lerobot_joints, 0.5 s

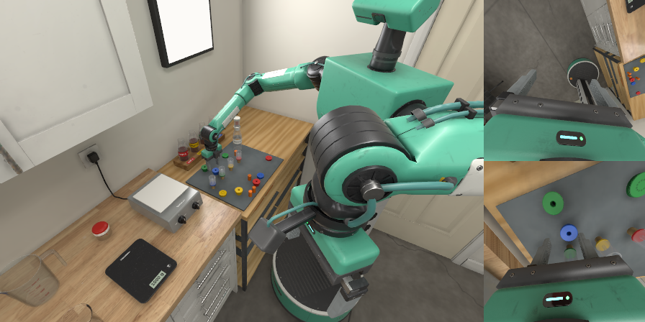R joints 50 59 -78 88 -110 66 -91, 543 -422 77, 0 1 -100, -85 -53 0, 56. L joints -24 127 29 95 123 -87 21, 541 449 589, 0 0 -100, 0 -100 0, 110. Torso joints 886. Base. Camera 690 582 932, -23 -74 -64, -95 30 -1
{"right_j1.pos": 49.6, "right_j2.pos": 58.5, "right_j3.pos": -78.4, "right_j4.pos": 87.6, "right_j5.pos": -110.3, "right_j6.pos": 66.1, "right_j7.pos": -91.1, "right_grip.pos": 51, "left_j1.pos": -23.6, "left_j2.pos": 126.6, "left_j3.pos": 28.6, "left_j4.pos": 94.8, "left_j5.pos": 123.1, "left_j6.pos": -87.3, "left_j7.pos": 20.7, "left_grip.pos": 100, "t1.pos": 885.8, "forward.pos": 0.0, "left.pos": 0.0, "turn_left.pos": 0.0}

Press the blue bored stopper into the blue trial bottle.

{"right_j1.pos": 49.4, "right_j2.pos": 58.4, "right_j3.pos": -78.5, "right_j4.pos": 87.3, "right_j5.pos": -110.4, "right_j6.pos": 65.8, "right_j7.pos": -91.2, "right_grip.pos": 51, "left_j1.pos": -23.6, "left_j2.pos": 126.6, "left_j3.pos": 28.6, "left_j4.pos": 94.9, "left_j5.pos": 123.1, "left_j6.pos": -87.3, "left_j7.pos": 20.7, "left_grip.pos": 100, "t1.pos": 885.8, "forward.pos": 0.0, "left.pos": 0.0, "turn_left.pos": 0.0}
